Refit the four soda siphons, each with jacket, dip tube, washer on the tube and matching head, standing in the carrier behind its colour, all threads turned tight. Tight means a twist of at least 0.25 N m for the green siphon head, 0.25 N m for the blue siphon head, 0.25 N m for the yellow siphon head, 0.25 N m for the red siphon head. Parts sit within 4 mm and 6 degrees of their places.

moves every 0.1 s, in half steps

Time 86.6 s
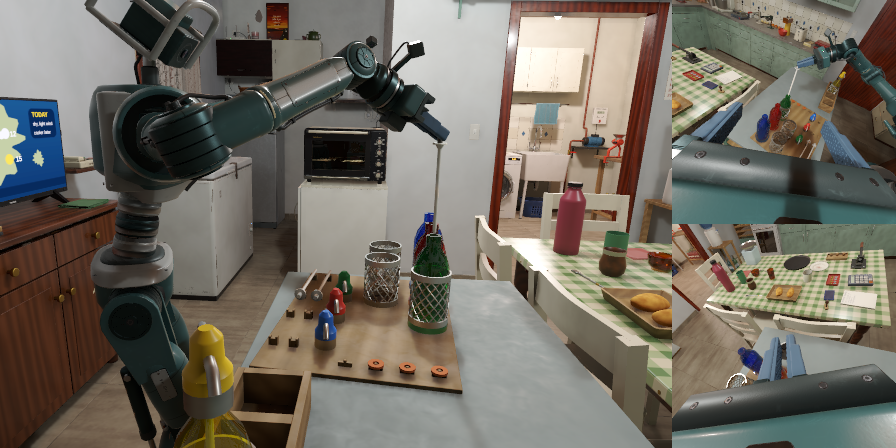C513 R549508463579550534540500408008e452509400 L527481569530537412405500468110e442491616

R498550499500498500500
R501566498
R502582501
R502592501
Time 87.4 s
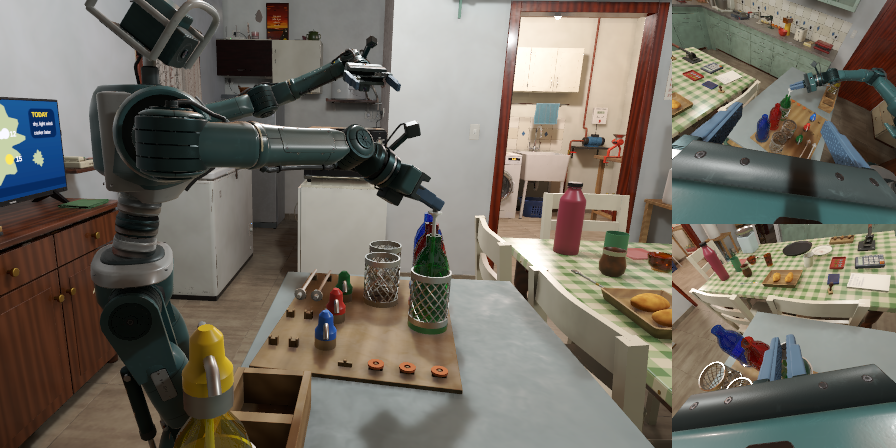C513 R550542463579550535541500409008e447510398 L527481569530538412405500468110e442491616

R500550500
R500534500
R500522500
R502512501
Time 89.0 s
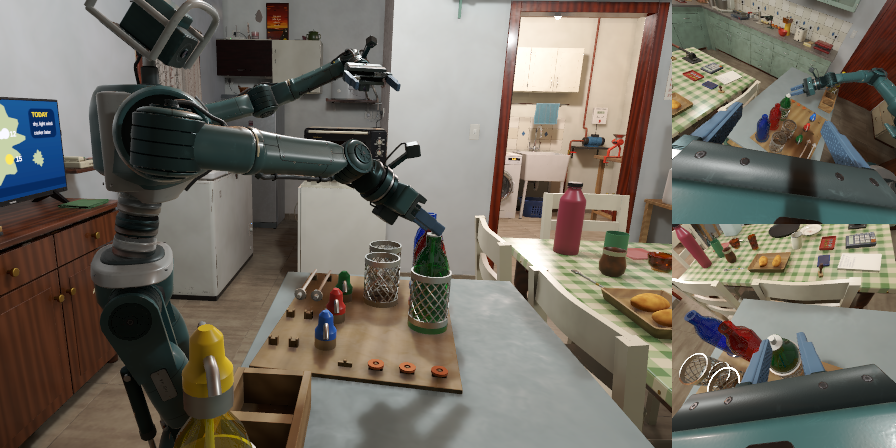C513 R548550458576558528535500406036e446509398 L527481569530537412405500468110e442491616

R497580415487528552500
R496588412489530555500
R495588414491532556500
R494586416494532558500
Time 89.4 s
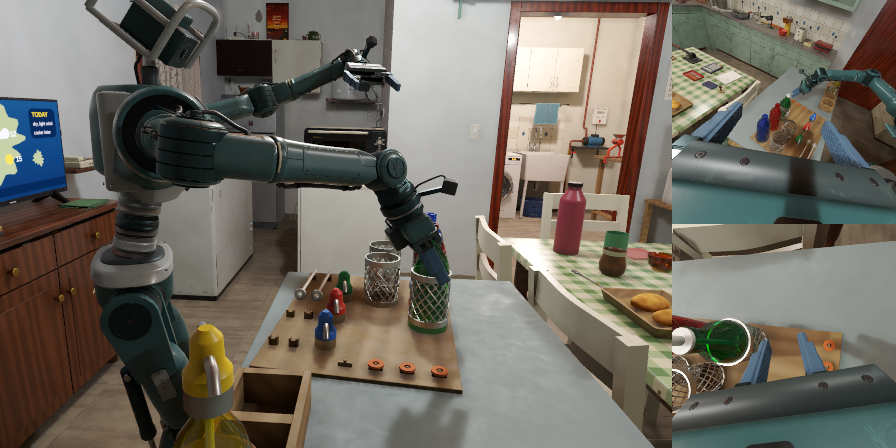C513 R547567439551586508514501401037e454513401 L527481569530538412405500468110e442491616

R493582418497530557500e563522535
R492576424500528552500e562522541
R494562434502526544500
R493546453501518532500
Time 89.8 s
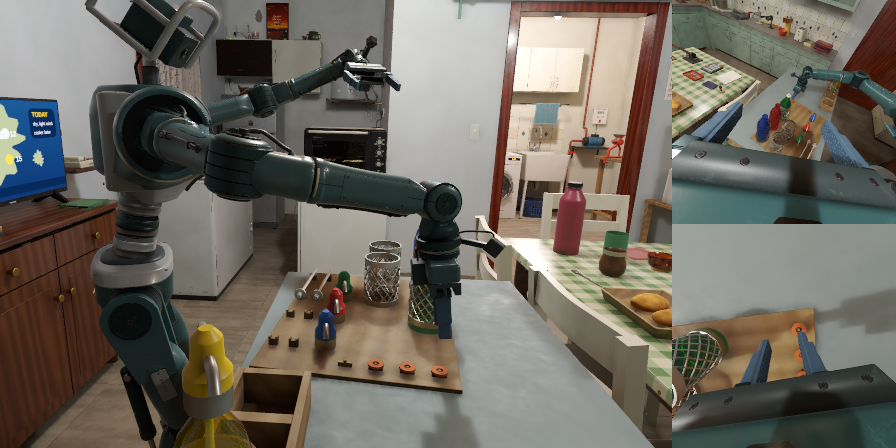C513 R546586421509600500489501401037e468519410 L527481569530538412405500468110e442491616

R497528471501512521500
R498512486500506509500
hold
hold
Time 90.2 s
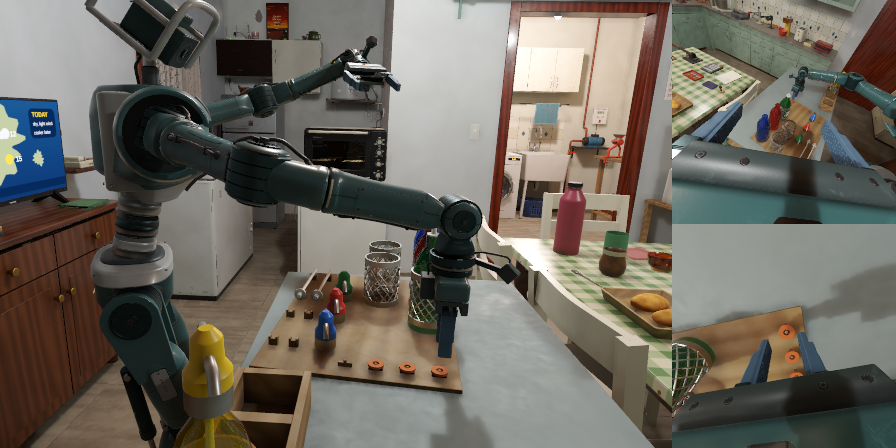C513 R545590417500600500484500401037e472521415 L527481569530537412405500468110e442491616

hold
hold
R497516496
R494532495
R495540497
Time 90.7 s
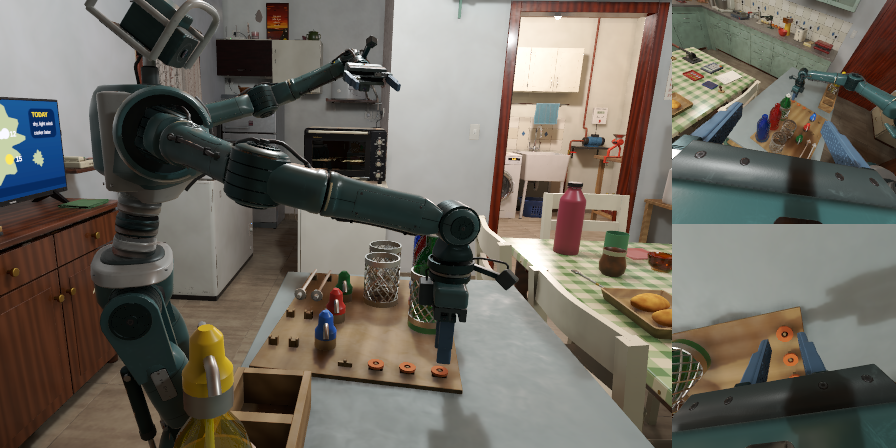C513 R544594416500600500484500401037e472522414 L527481569530537412405500468110e442491616

R496540498
R498530499
R500520500500500500482
hold
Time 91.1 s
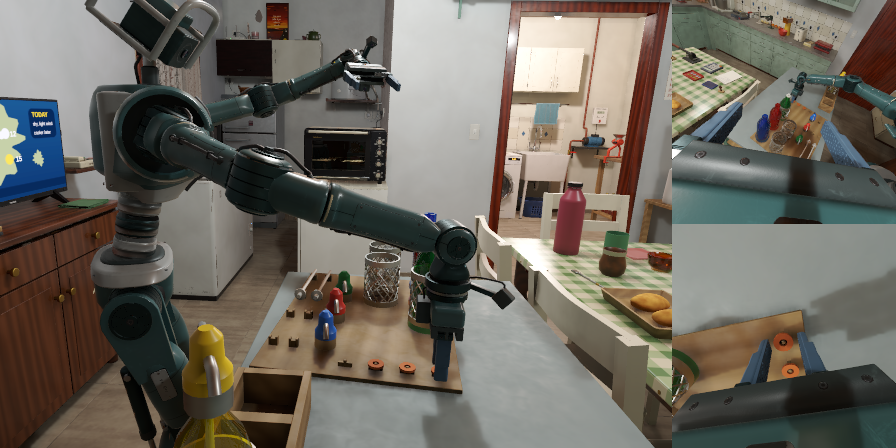C513 R544600416500600500484500401037e472524416 L527481569530537412405500468110e442491616

R500502500
hold
hold
hold
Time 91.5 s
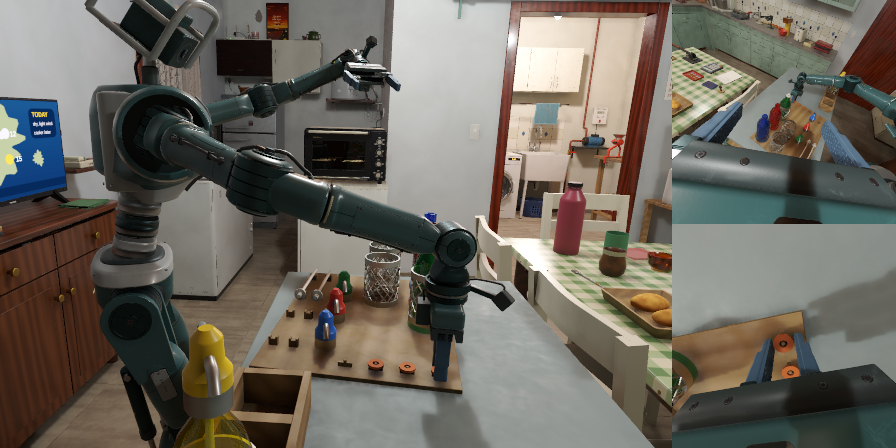C513 R544601416500600500484500401026e472524416 L527481569530537412405500468110e442491616

hold
hold
R500496500
R501474507500498500490
R503448520
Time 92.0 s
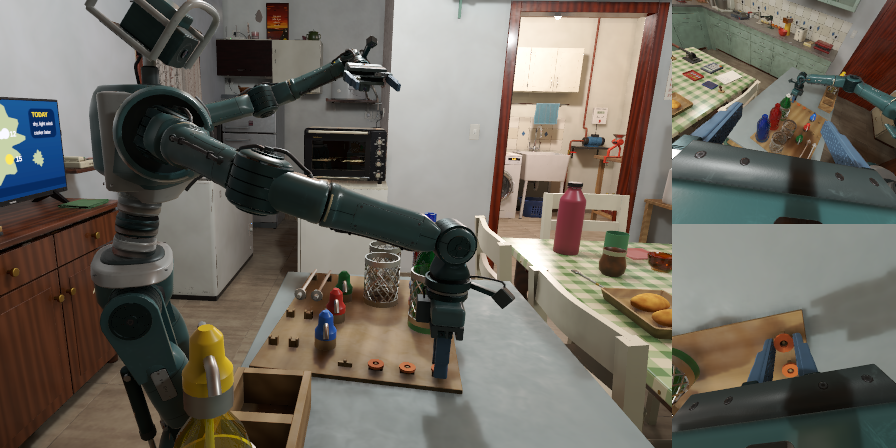C513 R544598417500600500485500401026e472524415 L528481569530538412405500468110e442491616

R506424541500494500500
R507410560500490500500
R509406570500488500500
R509406570500488500500
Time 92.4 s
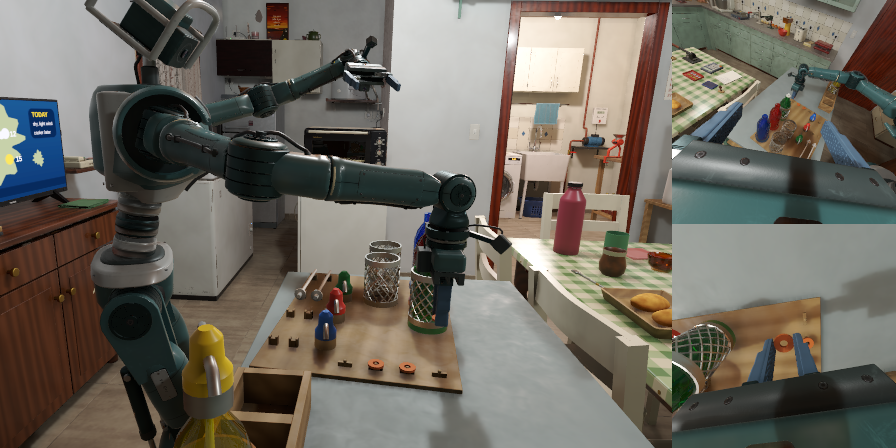C513 R545582426500600500490500401026e472518414 L527481569530537412405500468110e442491616

R509406570499486502500
R510406571499486502500
R509408573500488500500
R510412575500488500500
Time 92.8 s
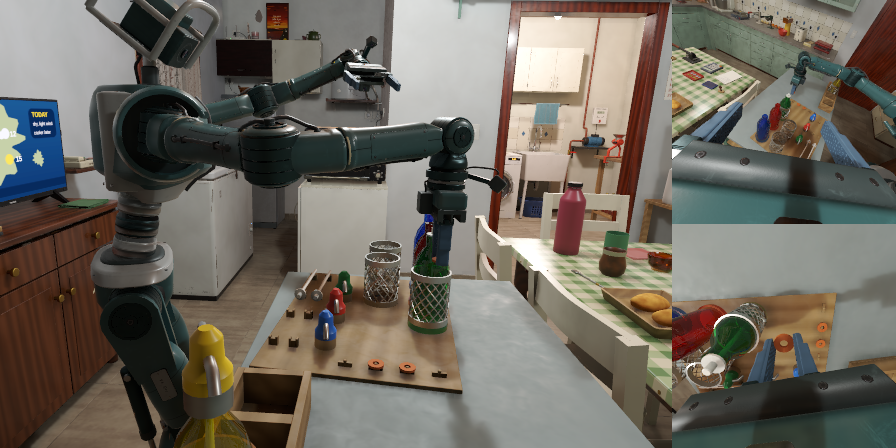C513 R547559444500600500501500400026e477514419 L527481569530537412405500468110e442491616

R510418580500488500500
R511432582500490500500
R508450567500492500500
R506470544500494500500
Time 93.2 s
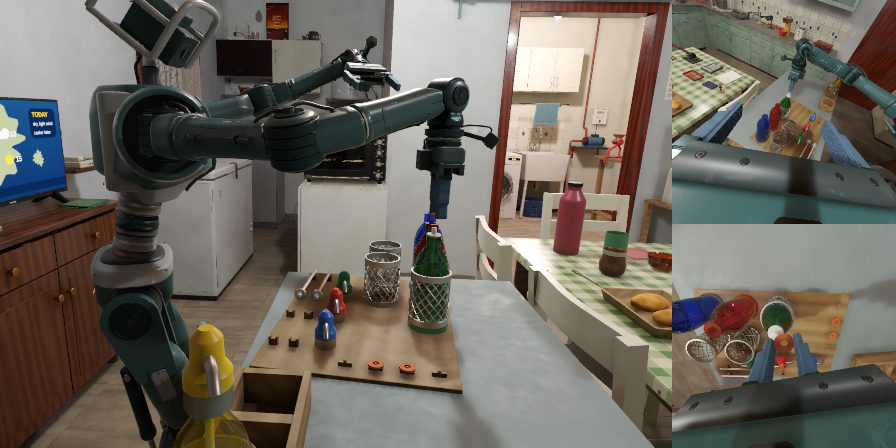C513 R549544461500600500509500400026e484509429 L527481569530537412405500468110e442491616

R502486522
hold
hold
hold
hold
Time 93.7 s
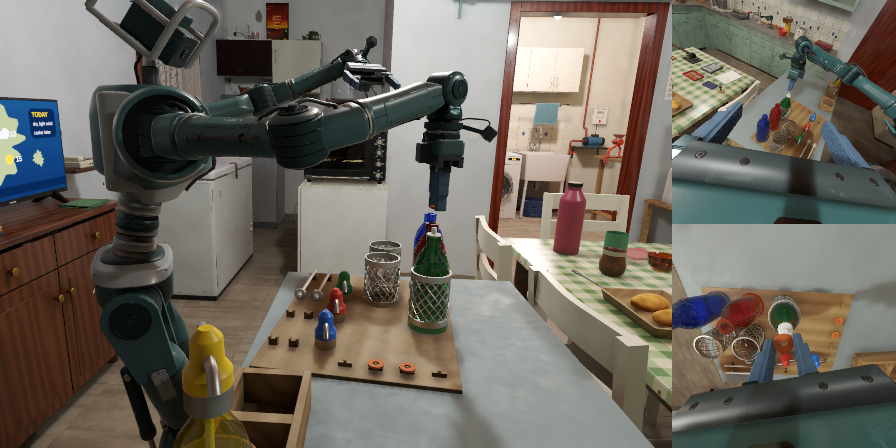C513 R549542464500600500510500400026e485508430 L527481569530537412405500468110e442491616

R501508498
R499518497
R496530498
R496536500
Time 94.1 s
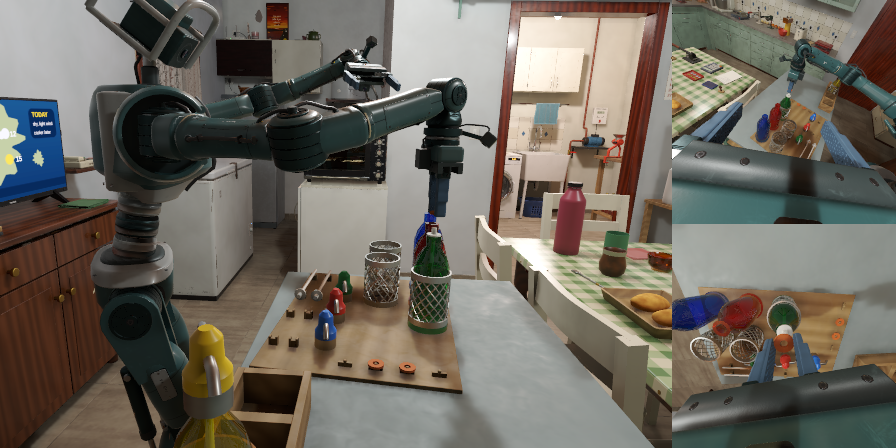C513 R549546463500600500510500400026e485510429 L527481569530537412405500468110e442491616

R498532499
R498528499
R498522499502500501500
R500518500
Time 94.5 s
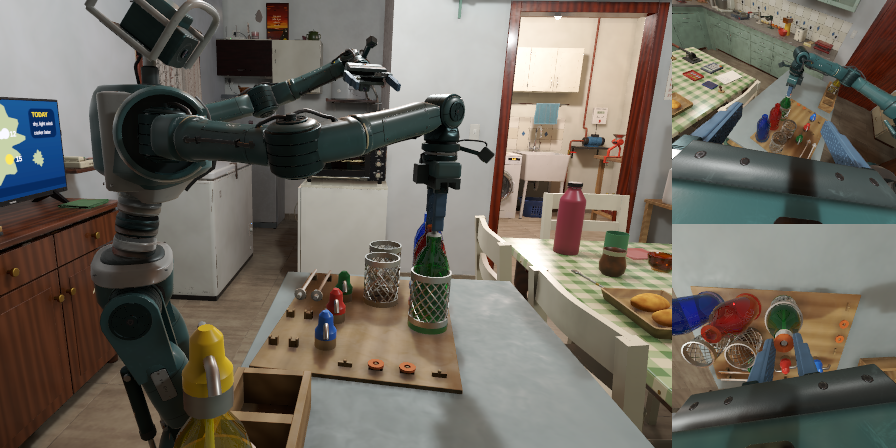C513 R548552463500600500510500400026e484512428 L527481569530537412405500468110e442491616

R502514501
R502510501
R500506500
hold
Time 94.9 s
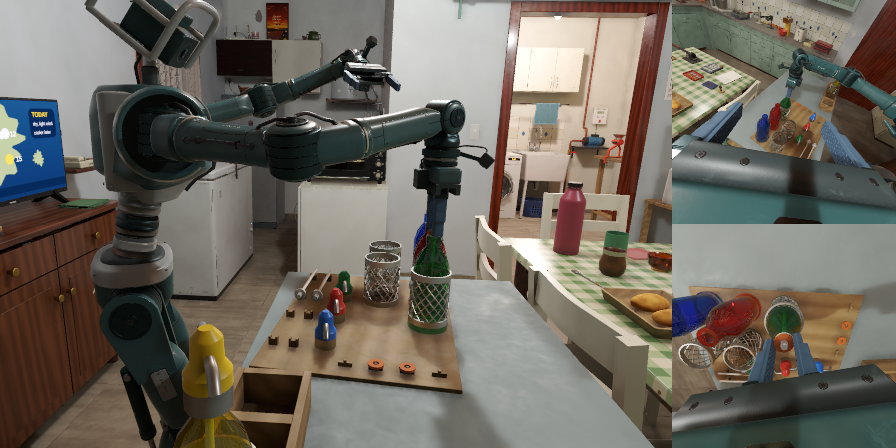C513 R549554463500600500510500400026e484513428 L527481569530537412405500468110e442491616

hold
R500502500500500500510
hold
hold
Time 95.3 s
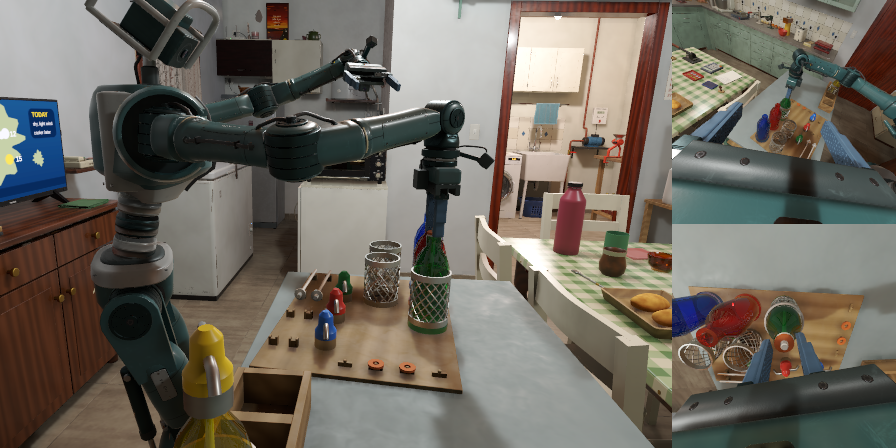C513 R549554463500600500510500400036e484513428 L527481569530537412405500468110e442491616

hold
R499498502
R497484501
R492470503500494500504
